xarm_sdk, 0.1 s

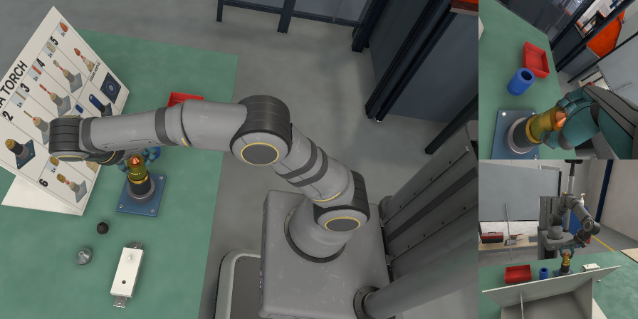R 489 -71 139, 1 0 -100, -69 -72 -1, 33, tips 13 16 104, 18 62 105, 3 61 105. Base. Camera 304 345 815, -5 -57 -82, -99 -9 12
arm.set_servo_cartesian([489.5, -71.0, 139.0, -179.5, -0.2, -43.8])
arm.set_gripper_position(345)
arm.move_thumb(13.2, 15.9, 104.3)
arm.move_index(17.9, 61.6, 105.3)
arm.move_middle(3.1, 60.8, 104.7)
base.move(0.0, 0.0, 0.0)

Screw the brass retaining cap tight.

arm.set_servo_cartesian([489.5, -70.7, 138.8, -179.7, 0.2, -52.3])
arm.set_gripper_position(197)
arm.move_thumb(13.2, 18.9, 104.3)
arm.move_index(17.9, 59.6, 105.3)
arm.move_middle(3.1, 59.8, 104.7)
base.move(0.0, -0.2, 0.0)
